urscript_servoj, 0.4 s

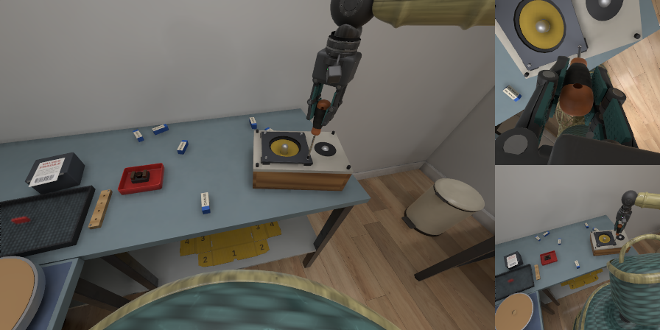R joints 139 45 61 116 -57 -84 96, 602 -165 290, 0 0 -100, -58 -81 0, 31. Torso joints 518. Base. Head 3 46. Camera 130 5 568, 69 4 -72, 6 -100 0
servoj([2.4242, 0.7878, 1.0673, 2.0224, -0.9880, -1.4716, 1.6779])
rq_move(185)
set_torso([0.518])
set_base([0.000, 0.000, 0.0000])
set_head([0.0581, 0.8018])

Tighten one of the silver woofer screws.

servoj([2.5079, 0.7481, 0.9553, 2.0166, -0.9373, -1.4126, 2.3014])
rq_move(255)
set_base([0.000, 0.000, -0.0002])
